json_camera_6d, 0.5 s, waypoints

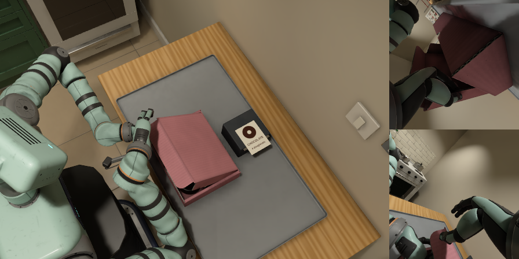R -141 -13 1067, 5 -16 99, 20 -97 -16, 48, tips 13 9 105, 18 70 105, 3 69 105. L -86 -14 1195, 80 -55 24, -59 -65 48, 0, tips 12 -32 103, 16 -42 104, 4 -44 104. Base. Camera 1192, 1 -41 -91
{"right": {"position": [-0.141, -0.013, 1.067], "rotation": [-0.979, -0.203, 0.015, 0.198, -0.967, -0.162], "gripper": 0.048, "thumb": [0.013, 0.009, 0.105], "index": [0.018, 0.070, 0.105], "middle": [0.003, 0.069, 0.105]}, "left": {"position": [-0.086, -0.014, 1.195], "rotation": [0.102, 0.528, 0.843, -0.589, -0.651, 0.479], "gripper": 0.000, "thumb": [0.012, -0.032, 0.103], "index": [0.016, -0.042, 0.104], "middle": [0.004, -0.044, 0.104]}, "base": [0.000, 0.000, 0.000]}

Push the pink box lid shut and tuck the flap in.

{"right": {"position": [-0.113, 0.001, 1.065], "rotation": [-0.869, -0.472, -0.148, 0.474, -0.880, 0.026], "gripper": 0.048, "thumb": [0.013, 0.008, 0.105], "index": [0.018, 0.070, 0.105], "middle": [0.003, 0.069, 0.105]}, "left": {"position": [-0.086, -0.014, 1.195], "rotation": [0.100, 0.530, 0.842, -0.589, -0.651, 0.479], "gripper": 0.000, "thumb": [0.016, -0.049, 0.096], "index": [0.016, -0.032, 0.099], "middle": [0.004, -0.039, 0.102]}, "base": [0.000, 0.000, 0.000]}
